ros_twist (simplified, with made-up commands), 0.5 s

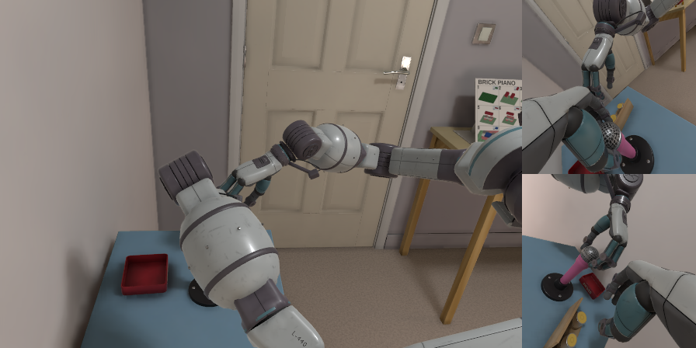R 757 -231 166, 38 0 -92, 75 58 31, 39, tips 21 28 153, 33 88 155, 9 88 154. L 793 -75 174, 0 0 -100, 5 100 0, 52, tips 21 -19 153, 30 -92 155, 6 -92 154. Camera 648 692 781, 4 -87 -48, -99 -9 6

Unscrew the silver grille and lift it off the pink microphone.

right_twist: {linear: {x: 0.000, y: 0.000, z: 0.000}, angular: {x: 0.00, y: 0.00, z: 0.00}}
right_gripper: {position: 0.039}
right_thumb: {thumb_x: 0.000, thumb_y: 0.000, thumb_z: 0.000}
right_index: {index_x: 0.000, index_y: 0.000, index_z: 0.000}
right_middle: {middle_x: 0.000, middle_y: 0.000, middle_z: 0.000}
left_twist: {linear: {x: 0.001, y: -0.003, z: -0.001}, angular: {x: -0.01, y: 0.01, z: 1.48}}
left_gripper: {position: 0.033}
left_thumb: {thumb_x: 0.005, thumb_y: -0.061, thumb_z: -0.013}
left_index: {index_x: -0.001, index_y: 0.036, index_z: -0.009}
left_middle: {middle_x: 0.000, middle_y: 0.017, middle_z: -0.005}
